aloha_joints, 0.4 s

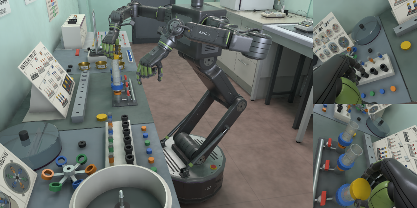R joints 93 67 -92 122 85 -53 12, 430 -192 965, -2 1 -100, 71 70 0, 39, tips 14 19 124, 22 75 126, 4 71 125, -12 67 122, -27 69 109. L joints 99 81 -88 123 72 -71 45, 439 328 1013, -1 0 -100, -100 1 1, 46, tips 15 -5 124, 15 -88 125, 6 -44 74, -10 -40 66, -21 -38 59. Torso joints 396. Base. Camera 822 1194 1409, -38 -80 -47, -90 43 1
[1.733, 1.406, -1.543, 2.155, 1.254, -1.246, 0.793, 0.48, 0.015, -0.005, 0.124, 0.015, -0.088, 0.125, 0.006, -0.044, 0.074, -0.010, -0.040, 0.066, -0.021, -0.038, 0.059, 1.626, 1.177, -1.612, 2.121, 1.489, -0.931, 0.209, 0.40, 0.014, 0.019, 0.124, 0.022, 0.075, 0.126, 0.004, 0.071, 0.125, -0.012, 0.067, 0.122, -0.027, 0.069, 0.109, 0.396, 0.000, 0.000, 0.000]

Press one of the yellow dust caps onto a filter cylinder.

[1.733, 1.403, -1.543, 2.152, 1.254, -1.246, 0.792, 0.48, 0.015, -0.005, 0.124, 0.015, -0.088, 0.125, 0.006, -0.043, 0.074, -0.010, -0.040, 0.066, -0.021, -0.038, 0.059, 1.598, 1.176, -1.623, 2.118, 1.461, -0.905, 0.209, 0.24, 0.018, 0.057, 0.111, 0.021, 0.052, 0.119, 0.004, 0.056, 0.120, -0.012, 0.065, 0.122, -0.027, 0.067, 0.109, 0.396, 0.000, 0.000, 0.000]
